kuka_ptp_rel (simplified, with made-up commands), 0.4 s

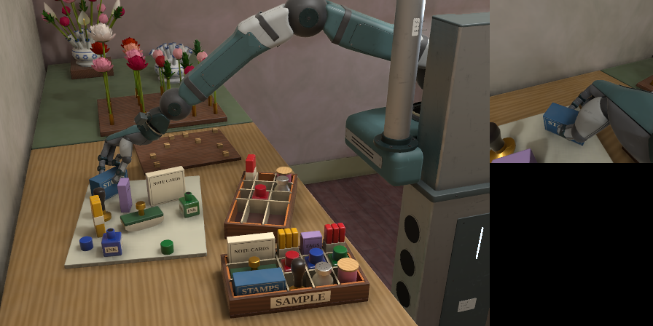R joints -76 60 70 1 49, 217 764 58, -36 45 -82, 78 62 0, 19, tips 15 22 124, 15 69 125, 7 44 70. Torso joints 618. Base. Camera -974 740 637, 87 -23 -44, -26 -96 -2

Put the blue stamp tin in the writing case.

PTP_REL {A1 -0.01, A2 -3.01, A3 0.71, A4 2.28, A5 0.00}
GRIP(5.0)
SET_middle({middle_x 0.1, middle_y 0.1, middle_z -2.8})
